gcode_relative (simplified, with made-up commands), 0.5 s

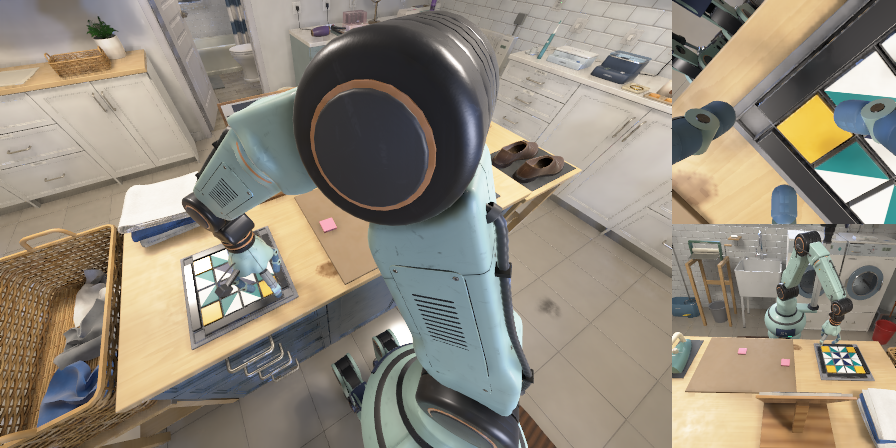R 317 217 70, -21 -6 -98, 93 28 -22, 68, tips 0 -41 147, 37 21 147, -36 21 147. Base. Camera 41 175 601, 53 -29 -79, -48 -88 0

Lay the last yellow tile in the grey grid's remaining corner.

G91 G1 X-13.8 Y-27.9 Z53.6 A1.3 B-4.3 C31.0 S66.2
